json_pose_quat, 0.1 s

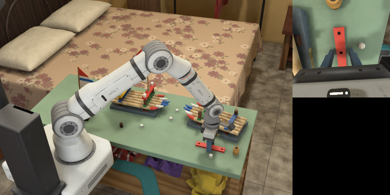R 472 -421 14, 0 0 -100, -99 -10 0, 43. Camera -648 -779 1154, 69 42 -59, 48 -87 -6
{"arm": {"position": [0.472, -0.421, 0.014], "rotation": [0.001, 0.742, -0.670, 0.001], "gripper": 0.043}}

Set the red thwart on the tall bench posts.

{"arm": {"gripper": 0.003}}
